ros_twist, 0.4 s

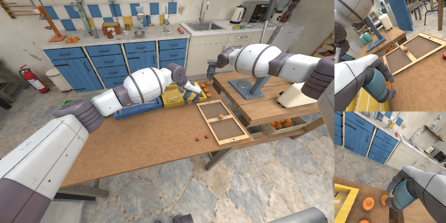R 927 -528 76, 1 0 -100, 96 -27 1, 18, tips 21 39 154, 30 77 155, 5 78 154. L 686 -278 72, 0 0 -100, -7 100 0, 24, tips 22 -32 153, 30 -70 154, 6 -83 154. Base. Head -12 50. Camera 207 -16 601, 63 -13 -77, -21 -98 0

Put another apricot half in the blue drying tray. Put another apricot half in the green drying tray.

right_twist: {linear: {x: 0.002, y: -0.005, z: -0.022}, angular: {x: 0.00, y: 0.00, z: 0.00}}
right_gripper: {position: 0.051}
right_thumb: {thumb_x: -0.001, thumb_y: -0.032, thumb_z: 0.000}
right_index: {index_x: 0.000, index_y: 0.033, index_z: 0.000}
right_middle: {middle_x: 0.000, middle_y: 0.032, middle_z: 0.000}
left_twist: {linear: {x: 0.000, y: 0.000, z: 0.000}, angular: {x: 0.00, y: 0.00, z: 0.00}}
left_gripper: {position: 0.021}
left_thumb: {thumb_x: 0.000, thumb_y: 0.000, thumb_z: 0.000}
left_index: {index_x: 0.000, index_y: 0.000, index_z: 0.000}
left_middle: {middle_x: 0.000, middle_y: 0.000, middle_z: 0.000}
cmd_vel: {linear: {x: 0.000, y: 0.000}, angular: {z: 0.000}}
head: {pan: 0.00, tilt: 0.00}
